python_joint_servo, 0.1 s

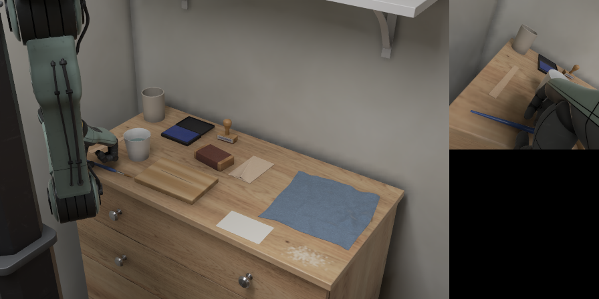R joints -55 -4 105 -32 -82 67, 409 300 5, 2 7 -100, 98 -19 0, 14, tips 22 33 128, 23 80 130, 8 52 90, -13 48 80. Torso joints 761. Camera -540 -822 936, 70 49 -52, 58 -81 1
arm.servo_j([-0.963, -0.070, 1.825, -0.566, -1.427, 1.167])
arm.gripper.move(0.014)
arm.move_thumb(0.022, 0.033, 0.128)
arm.move_index(0.023, 0.080, 0.130)
arm.move_middle(0.008, 0.052, 0.090)
arm.move_ring(-0.013, 0.048, 0.080)
torso.move(0.761)

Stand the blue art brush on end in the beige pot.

arm.servo_j([-0.915, -0.117, 1.875, -0.514, -1.351, 1.038])
arm.move_index(0.023, 0.079, 0.130)
arm.move_ring(-0.014, 0.048, 0.080)
